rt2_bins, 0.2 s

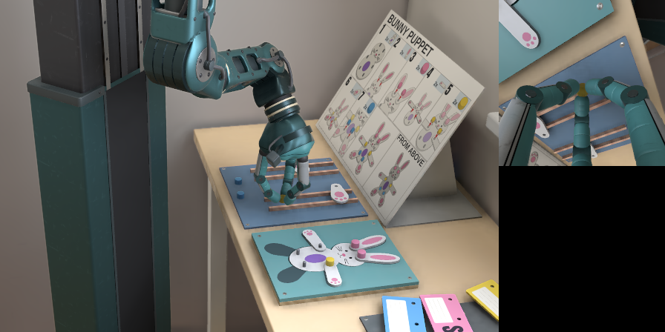R 150 171 51, 0 0 -100, -96 30 0, 10, tips 0 -12 152, 12 7 152, -12 7 152. Base. Camera 722 -1007 831, -42 77 -48, 87 49 3

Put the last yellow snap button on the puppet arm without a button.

0 163 106 128 128 128 136 255 128 128 128 128 128 128 128 128 128 128 128 128
